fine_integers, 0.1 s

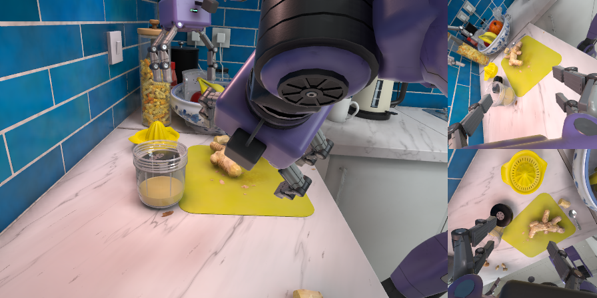R 697 -102 212, -9 15 -98, -81 -58 -1, 112. L 567 196 176, 6 -77 -63, -86 28 -42, 123. Camera 605 585 338, 0 -92 -39, -100 -3 7
69730,-10250,21181,-27055,13886,2278,11192,56742,19617,17638,12935,-21829,10766,12299

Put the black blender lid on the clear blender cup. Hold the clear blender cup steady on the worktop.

71781,-8251,19581,-25492,16399,2778,11192,59825,18394,15338,14864,-18664,12512,12300
